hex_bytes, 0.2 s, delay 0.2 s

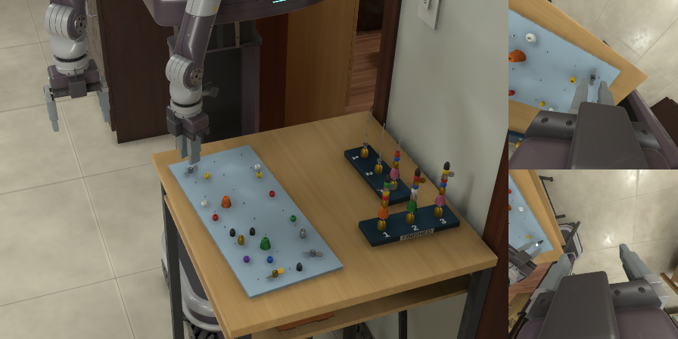R -355 912 1381, 0 100 0, -94 0 -34, 94. L -142 1080 1487, 1 100 1, -67 0 74, 23. Camera 1937, 0 60 80, 100 -1 0

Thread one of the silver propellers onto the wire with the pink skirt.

8008008008008008000007F88048A6800800800C29
